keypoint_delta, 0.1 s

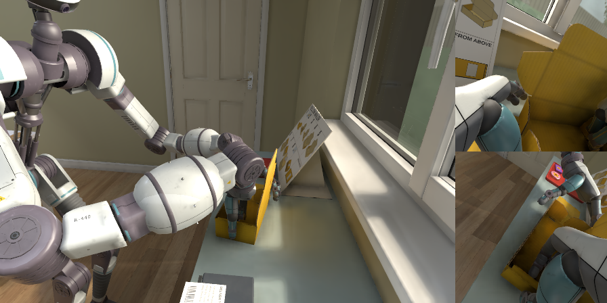R 29 521 645, -5 96 -27, 20 27 94, 13, tips 24 33 149, 24 78 149, 9 55 79. L 91 510 829, -16 57 -80, -98 1 20, 119, tips 22 27 144, 30 -144 145, 6 -144 146. Base. Camera 1346, 1 39 92, 100 -1 0

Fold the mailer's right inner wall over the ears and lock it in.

R500506501502503512496496487t500510498i500498500m500500501 L501501500500500500500500500t500500500i500500500m500501501 B500500500
